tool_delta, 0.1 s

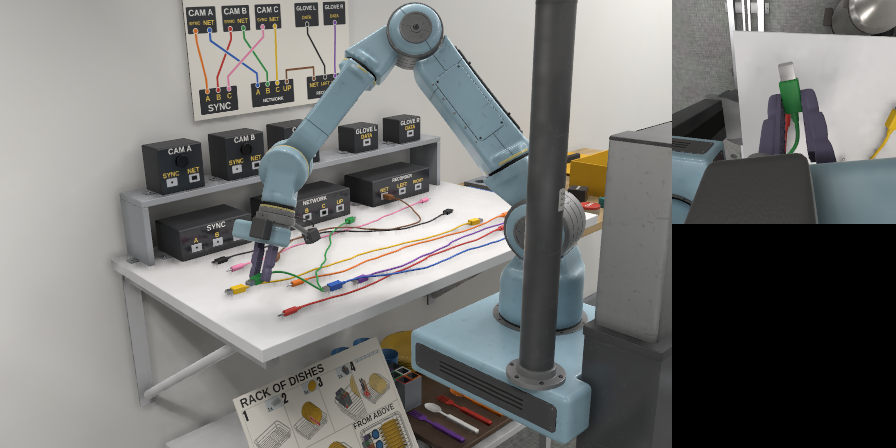R -144 448 1134, -24 91 -35, -81 1 58, 15. Base. Camera 1401, -1 30 95, 100 4 0

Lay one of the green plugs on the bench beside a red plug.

R481521540500500499485
